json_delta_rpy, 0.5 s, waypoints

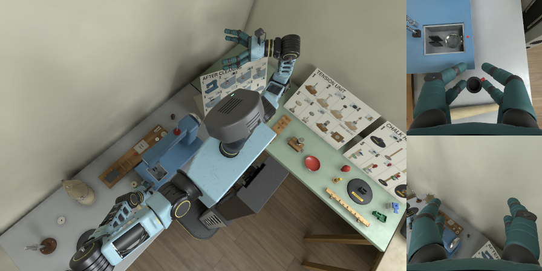R 304 -265 614, 78 56 -28, 61 -79 10, 112, tips 19 -66 131, 19 66 131, -19 66 131, -19 -66 131. L 212 240 81, -3 -49 -87, -100 8 -1, 24, tips 19 20 131, 19 -20 131, -19 -22 131, -19 22 131. Base. Camera -2 308 1290, 18 -35 -92, -73 -68 12

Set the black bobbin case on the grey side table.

{"right": {"position": {"x": -1.2, "y": 0.6, "z": 0.7}}, "left": {"position": {"x": -68.9, "y": -31.2, "z": -41.3}, "rotation": {"roll": -5.4, "pitch": 0.7, "yaw": 2.3}, "grip": 0.21, "thumb": {"thumb_x": 0.0, "thumb_y": 0.0, "thumb_z": 0.4}, "index": {"index_x": 0.0, "index_y": 0.2, "index_z": 0.6}, "middle": {"middle_x": 0.0, "middle_y": 11.6, "middle_z": -3.0}, "ring": {"ring_x": 0.0, "ring_y": -12.1, "ring_z": -3.0}}}
